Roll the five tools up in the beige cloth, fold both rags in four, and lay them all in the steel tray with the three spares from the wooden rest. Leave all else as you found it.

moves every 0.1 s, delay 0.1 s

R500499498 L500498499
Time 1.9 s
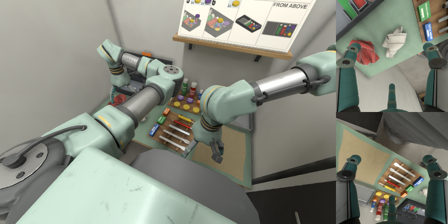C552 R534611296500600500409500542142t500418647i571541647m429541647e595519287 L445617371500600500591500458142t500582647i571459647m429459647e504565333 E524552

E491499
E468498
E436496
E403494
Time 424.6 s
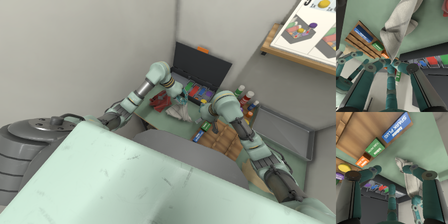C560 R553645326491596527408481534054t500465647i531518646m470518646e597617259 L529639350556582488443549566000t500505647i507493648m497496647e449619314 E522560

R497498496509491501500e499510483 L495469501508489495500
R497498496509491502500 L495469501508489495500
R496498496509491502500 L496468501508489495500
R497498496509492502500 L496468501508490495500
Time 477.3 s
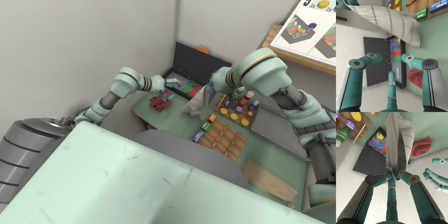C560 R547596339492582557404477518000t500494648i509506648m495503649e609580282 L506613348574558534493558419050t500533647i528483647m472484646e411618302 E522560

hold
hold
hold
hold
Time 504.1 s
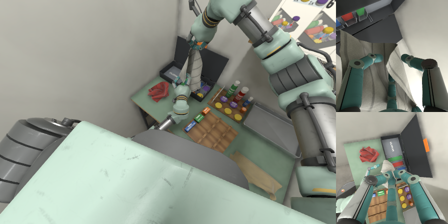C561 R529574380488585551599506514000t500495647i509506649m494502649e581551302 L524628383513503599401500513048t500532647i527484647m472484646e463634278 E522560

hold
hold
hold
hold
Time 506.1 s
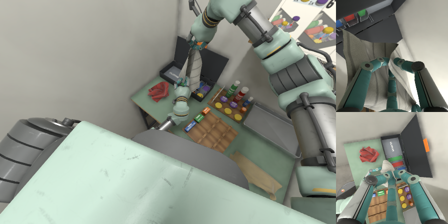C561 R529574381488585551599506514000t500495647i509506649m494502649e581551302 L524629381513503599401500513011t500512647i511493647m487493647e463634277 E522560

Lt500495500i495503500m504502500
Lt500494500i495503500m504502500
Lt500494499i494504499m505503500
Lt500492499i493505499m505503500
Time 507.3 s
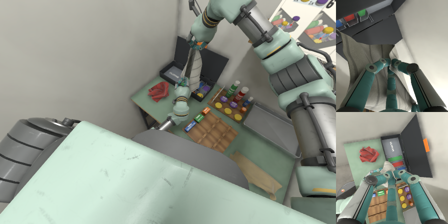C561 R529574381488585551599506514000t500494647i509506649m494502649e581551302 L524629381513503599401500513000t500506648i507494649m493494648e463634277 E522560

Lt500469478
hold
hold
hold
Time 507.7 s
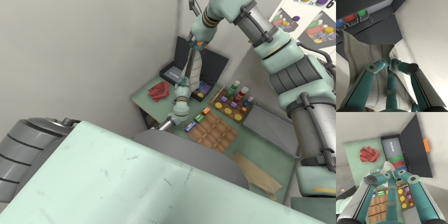C561 R529574381488585551599506514000t500494647i509506649m494502649e581551302 L524629381513503599401500513000t500506648i507494649m493494648e463634277 E522560

hold
hold
hold
hold
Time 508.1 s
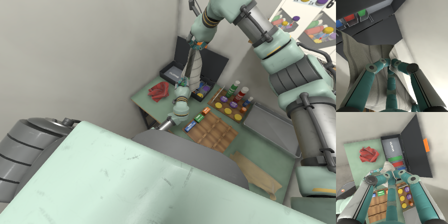C561 R529574381488585551599506514000t500494647i509506649m494502649e581551302 L524629381513503599401500513000t500506648i507494649m493494648e463634277 E522560

hold
hold
hold
hold
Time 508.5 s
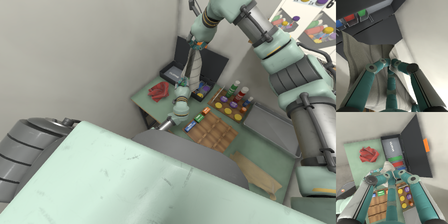C561 R529574381488585551599506514000t500494647i509506649m494502649e581551302 L524629381513503599401500513000t500506648i507494649m493494648e463634277 E522560

hold
hold
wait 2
L499498499
R501500495501500500500 L497497499500502503500
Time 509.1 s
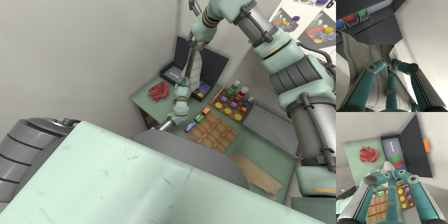C561 R529574381488585551599506514000t500494647i509506649m494502649e581551302 L524629381513503599401500513000t500506648i507494649m493494648e463634277 E522560

R501501493502499501500 L496496499500503506500
R502501490502498501500 L494495498500505508500
R503499488502498501500 L493494498500506510500
R504497487503497500500 L492494497500507511500
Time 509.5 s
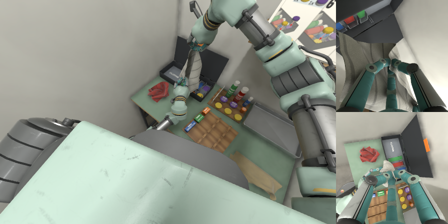C561 R530575378486584553599507515000t500495647i509506649m494502649e584552301 L522628381517505598402492517000t500506648i507494649m493494648e458634278 E522560

R505497485503497500500 L491493498500508513500
R506497484503497500500 L491493498500509513500
R507498483503497501500 L490492498500509514500
R507499482503497501500 L490492498500510515500
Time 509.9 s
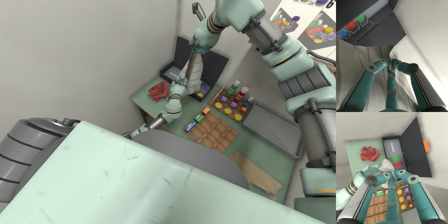C561 R532574374484582555598506519000t500495647i509506649m494502649e589554299 L519626380525508597406478526000t500506648i507494649m493494648e449633282 E522560

R508501480503497501500 L490492497501510516500
R509502478504497500500 L489491498501510517500
R510504477504496500500 L489491497500511517500
R511506476504496500500 L488490498500511517500
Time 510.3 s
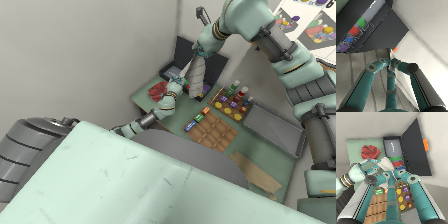C561 R534575369482580558597506522000t500495647i509506648m494502649e594556296 L517624380533512594414463535000t500506648i507494649m494494648e440631287 E522560

R511508476504496501500 L488490498500511518500
R512510475504496501500e520523482 L488490498500511518500
R512513475504496501500 L488490498500512519500
R511515475504496500500 L488490498500512519500
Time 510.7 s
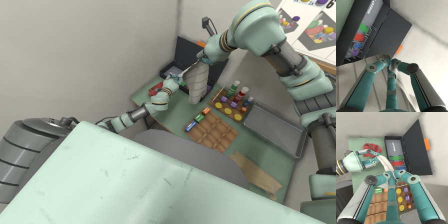C561 R538578361479577561596506527000t500495647i509506649m494502649e602562291 L513622380541520589428447545000t500506648i507494649m494494648e428625296 E522560

R510518475504496500500 L488490498500512519500
R509520476504496500500 L488490498500512519500
R508523477504496501500 L488491498500512519500
R506526479504496501500 L488493498500512519500
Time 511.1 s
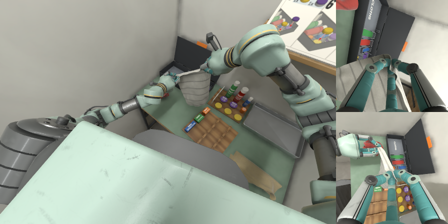C561 R541584354476574563595504531000t500495647i509506649m494502649e608570284 L509619379547529583447434553000t500506648i507494649m494494648e418616305 E522560

R504527481504496501500 L488495497500511518500
R503520486 L491497498500508513500
L495498498
L499498498500502503500
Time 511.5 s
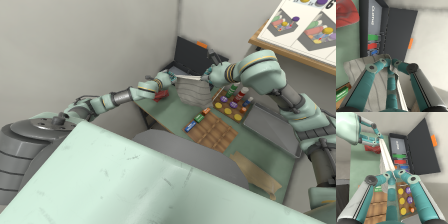C561 R542592349472571565594504535000t500495647i509506649m494502649e611580276 L506618379550538578467426558000t500506648i507494649m494494648e410605312 E522560

R500500498 L500499499
hold
hold
hold
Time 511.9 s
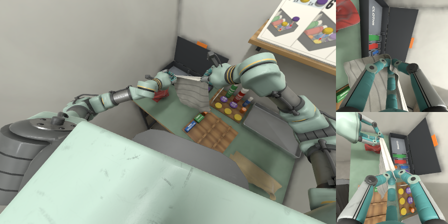C561 R542593348472571565593504535000t500495647i509506649m494502649e612581275 L506619379551539577468425559000t500506648i507494649m494494648e409604313 E522560

hold
R500499499
hold
hold
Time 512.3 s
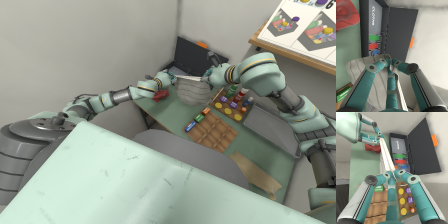C561 R542593348472571565593504535000t500495647i509506649m494502649e612581276 L506619379551539577468425558000t500506648i507494649m494494648e409604313 E522560

hold
hold
hold
hold
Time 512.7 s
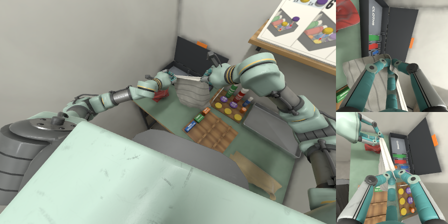C561 R542593349472571565593504535000t500495647i509506649m494502649e611581276 L506619379550539577468425558000t500506648i507494649m494494648e409604313 E522560

hold
Le503505498
Le507514491
Le512522484
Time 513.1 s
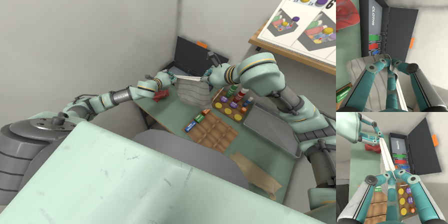C561 R542593349472571565593504535000t500495647i509506649m494502649e611581276 L506619379551539577468425559000t500506648i507494649m494494648e409604313 E522560

L500498498e515527480
Le518528478
Le521529477
Le522527477
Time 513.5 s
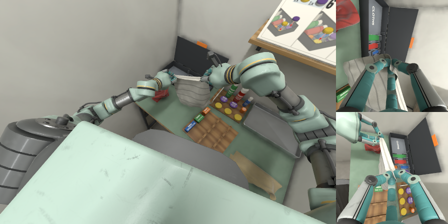C561 R542593348472571565593504535000t500495647i509506649m494502649e612581276 L506618379551539577468425559000t500506648i507494649m494494648e413612307 E522560

hold
hold
hold
hold
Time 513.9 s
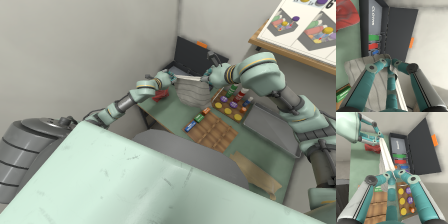C561 R542593349472571565593504535000t500495647i509506649m494502649e611581276 L506618379551539577468425558000t500506648i507494649m494494648e418618301 E522560

hold
hold
hold
hold
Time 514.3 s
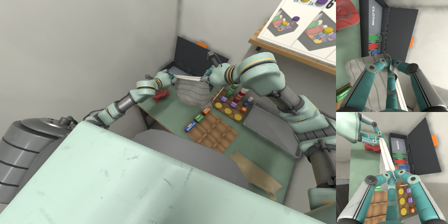C561 R542593349472571565593504535000t500495647i509506649m494502649e611581276 L506618379550539577468425558000t500506648i507494649m494494648e418619301 E522560

hold
hold
hold
hold
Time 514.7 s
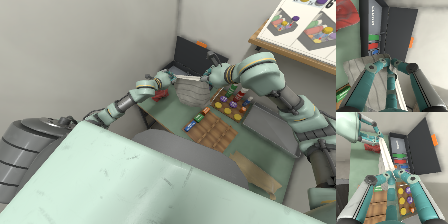C561 R542593349472571565593504535000t500495647i509506649m494502649e611581276 L506618379550539577468425558000t500506648i507494649m494494648e418619301 E522560

hold
hold
hold
hold
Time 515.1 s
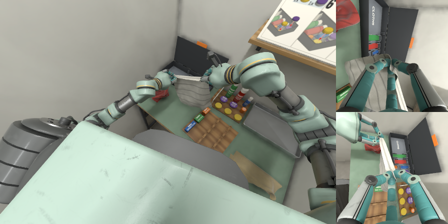C561 R542593349472571565593504535000t500495647i509506649m494502649e611581276 L506618379550539577468425558000t500506648i507494649m494494648e418619301 E522560

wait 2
R499509494 L497498499500504506500
R499519490 L493498498500507512500
R498527488 L490497498500510516500
R497528488501500500500 L489497498500510517500e483475521
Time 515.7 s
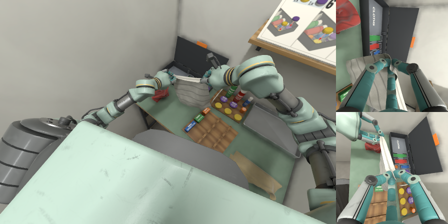C561 R542596348472571565593504535000t500495647i509506649m494502649e611583274 L505618379551542575474424559000t500506648i507494649m494494648e416616303 E522560

R496527489 L489497498500511517500e485475520
R496525490 L490497498500510517500e488476520
R495524491 L491497498500510517500e489476520
R494522493 L491497498500510516500e491478518
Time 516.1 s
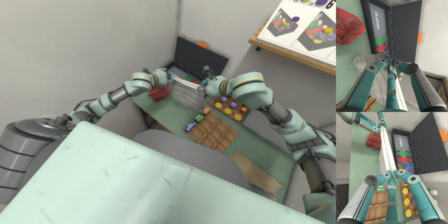C561 R541606344472571565593504535000t500495647i509506649m494502649e610592269 L501618378550552569499421561000t500506648i507494649m494494648e410607311 E522560

R493520494 L491497498500509515500e492479516
R493518495 L492497498500509514500
R493516495 L493498498500508513500
R494514496 L494498498500507512500
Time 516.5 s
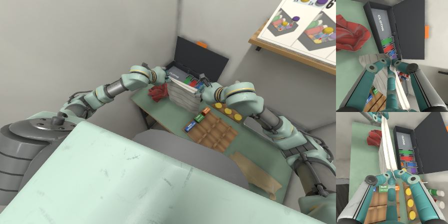C561 R538613343472571565593504535000t500495647i509506649m494502649e608597266 L498618378548561564518422560000t500506648i507494649m494494648e407600315 E522560

R494512496 L494498498500507511500
R495510497 L495498498500506509500
R496506497 L496497499500504506500
hold
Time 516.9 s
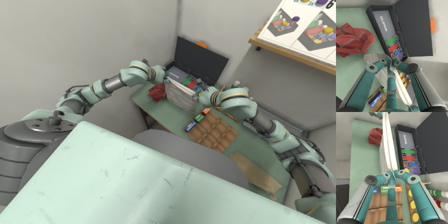C561 R537617342472571565593504535000t500495647i509506649m494502649e607600265 L496618377545566561531425559000t500506648i507494649m494494648e406596318 E522560

hold
hold
hold
hold
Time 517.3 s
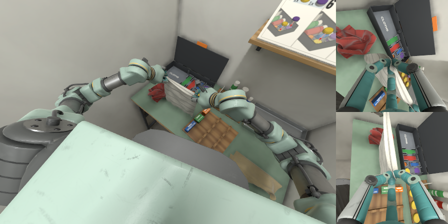C561 R536618342472571565593504535000t500495647i509506649m494502649e606601265 L496618377544567560534426558000t500506648i507494649m494494648e406595318 E522560

hold
hold
hold
hold
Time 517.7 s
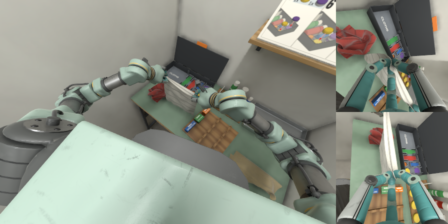C561 R536618342472571565593504535000t500495647i509506649m494502649e606601265 L496618377544567560534426558000t500506648i507494649m494494648e406595318 E522560

hold
hold
hold
R494499490 L494499490
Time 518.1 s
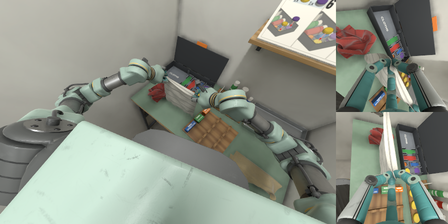C561 R536618342472571565593504535000t500495647i509506649m494502649e606601265 L496618377544567560534426558000t500506648i507494649m494494648e406595318 E522560

R488499482500501499500 L487499482500500501500
R483500476 L482500477
R482500475499501499500e484516499 L481500476
R483501477e479522495 L483501478
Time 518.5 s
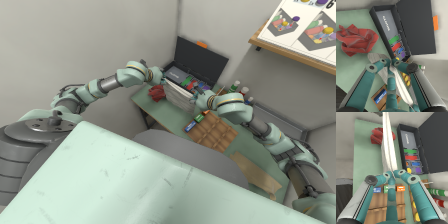C561 R533618338473571565594503535000t500495647i509506649m494502649e604602265 L492618373544567560534426558000t500506648i507494649m494494648e402594316 E522560

R485502480499501499500e476526492 L486502481499501501500
R488503483e477523491 L488502484
R491503485e480520492 L490503486
R493504488500501499500e483517492 L492503488
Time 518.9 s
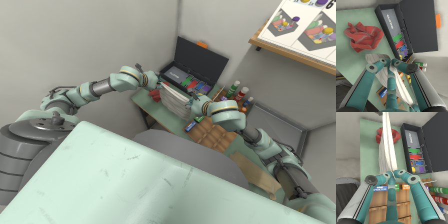C561 R528619331474572565594503534000t500494647i509506649m494502649e598610263 L488619367544568559535427559000t500506648i507494649m494494648e396592312 E522560

R494504489e484515493 L494504490
R496504492e485514492 L496504493499500501500
R497504494500500499500e486513492 L497505495
R500505498499501498500e488511493 L500506498
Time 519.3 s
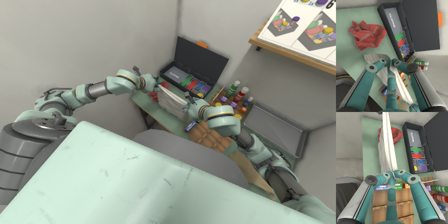C561 R525621328475572565594502533000t500494647i509506649m494502649e591616260 L485621364544569558535427559000t500506648i507494649m494494648e393591310 E522560

R502506500e490509493 L502506501
R505507503e492508492 L505507504
R508509506e496508491 L507508506500501501500
R510510508500501499500e500505493 L509509508
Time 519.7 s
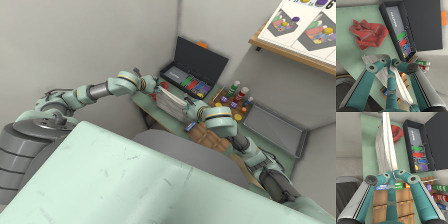C561 R526623328477573564594501533000t500494647i509506649m494502649e588619258 L486623364543569558536428559000t500506648i507494649m494494648e394592310 E522560

R512511510e503502495 L511510510499501501500
R512511510 L512511511
R512511510500501499500 L511511511
R512511510 L511511511
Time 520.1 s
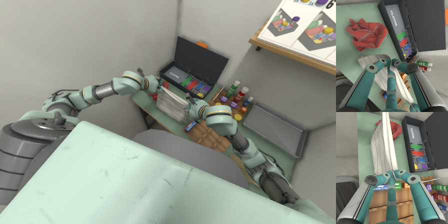C561 R529627332478573564595500532000t500494647i509506649m494502649e589620256 L489627368543570557537429560000t500506648i507494649m494494648e398595311 E522560

R511511510 L511510510500500501500
R511511510500500499500 L511511510
R512511510499500499500 L511511511499500501500
R513512511499501498500 L512512511
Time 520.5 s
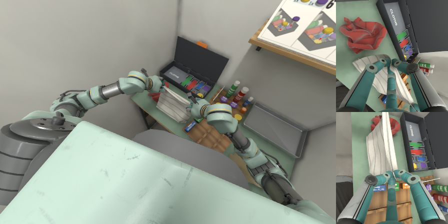C561 R532631336479574564595499532000t500494647i509506649m494502649e590619255 L492631372543571556537429560000t500506648i507494649m494494648e402598313 E522560

R513512511 L512512512
R513513512 L512512512e518511504
R513512512 L512512512500500501500e518510504
R512512511500501499500 L512512512e519509504
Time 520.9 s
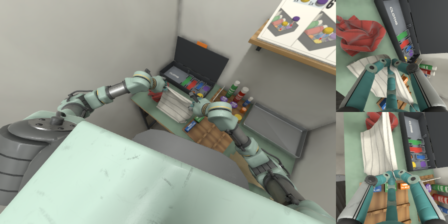C561 R536636340481575564595498531000t500494647i509506649m494502649e592619254 L496636376543571556538430561000t500506648i507494649m494494648e407601314 E522560

R512512511 L512512512e518507505
R512512511 L512511512e518506506
R513512511500501499500 L512511512499500501500e518506506
R513511511 L512511511
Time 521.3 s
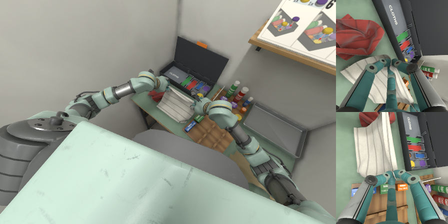C561 R540640344482575564595498530000t500494647i509506649m494502649e593618254 L500640380542572555538430561000t500506648i507494649m494494648e412604315 E522560

R513510511 L512510511
R512510511499500499500 L512510511
R512510511 L512509512500501500500
R512510511499501499500 L512509512
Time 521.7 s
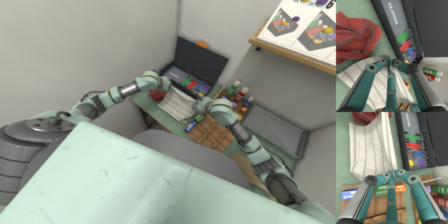C561 R544644348483575563595497530000t500494647i509506649m494502649e593617255 L504644384542573555539431562000t500506648i507494649m494494648e418605317 E522560

R512509511500501499500 L511509512499501501500
R512509511500501499500 L512509512
R512509511500501498500 L512509512
R512509511 L511509511
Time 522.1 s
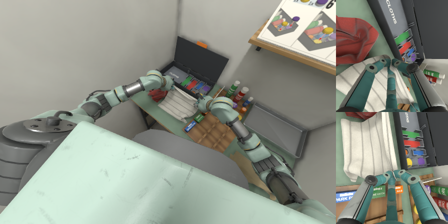C561 R548648352484576563595496529000t500494647i509506649m494502649e594616256 L508648388542573553540432562000t500506648i507494649m494494648e423606319 E522560

R512509511 L511508511500500501500
R512508511 L511508511
R511507510500501499500 L511507511
R508505507 L508504508
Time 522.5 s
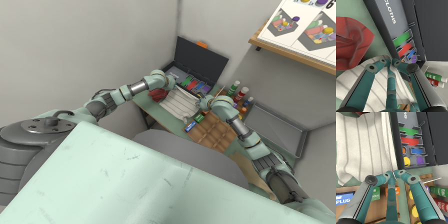C561 R552652357485576563596495529000t500494647i509506649m494502649e593615258 L512652393542574553540433562000t500506648i507494649m494494648e430606322 E522560

hold
R502500500
hold
hold
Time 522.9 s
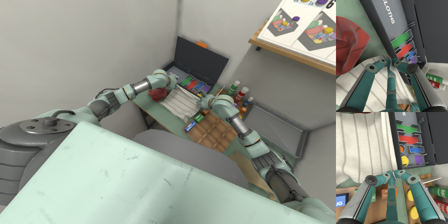C561 R553653359486576563596494528000t500494647i509506649m494502649e593615259 L513653395542574553540433562000t500506648i507494649m494494648e431606322 E522560

hold
R501495499e504495505 L500495500
R502491500e505493506 L501491500
R502487501e505493507 L502488501
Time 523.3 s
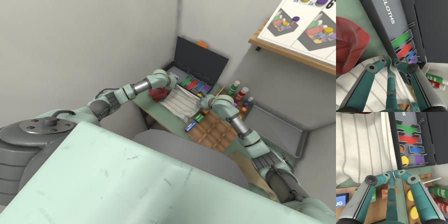C561 R553653359486576563596494528000t500494647i509506649m494502649e593615259 L513653395542574553540433562000t500506648i507494649m494494648e431606322 E522560

R502486500e503494506 L502486501
R503486500 L502486501
R503486501 L502485501
R503486501 L502486501
